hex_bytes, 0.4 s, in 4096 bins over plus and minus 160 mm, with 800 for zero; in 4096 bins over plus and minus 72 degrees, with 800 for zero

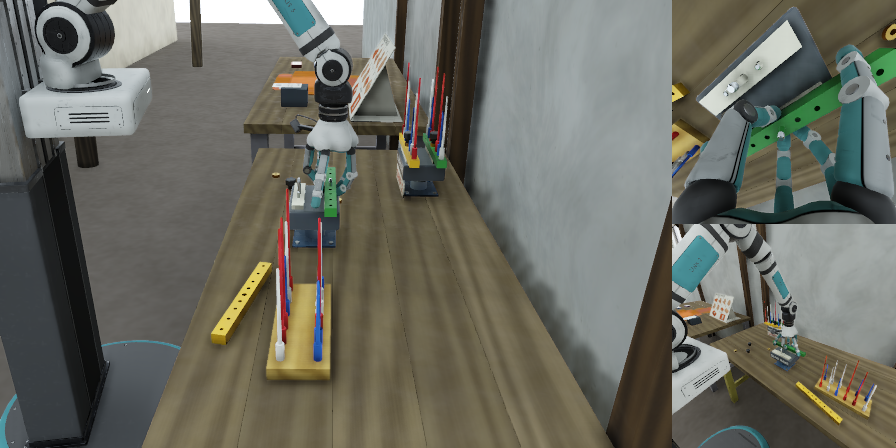R -2 444 1154, -1 100 0, 100 1 1, 22, tips 0 -20 147, 89 -29 145, 11 15 147, -11 15 146, -99 -32 140. Base. Camera 561, 1 42 91, 100 -2 0

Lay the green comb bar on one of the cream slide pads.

7FB7FE805800800800DE680072E86880080080081D8A484D7E089884A800800800800800800
